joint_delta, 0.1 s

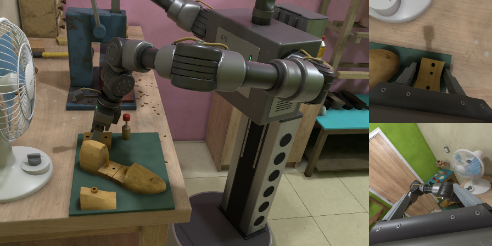R joints 115 51 -42 143 -64 -2 -7, 387 -113 448, 58 80 -15, 73 -59 -34, 110. L joints 103 1 -105 84 -67 -3 -28, 594 -23 25, 31 -13 -94, -39 -92 0, 69. Torso joints 659. Camera 836 797 623, -48 -70 -53, -86 50 11

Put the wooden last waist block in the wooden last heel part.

L500499500499498499505465
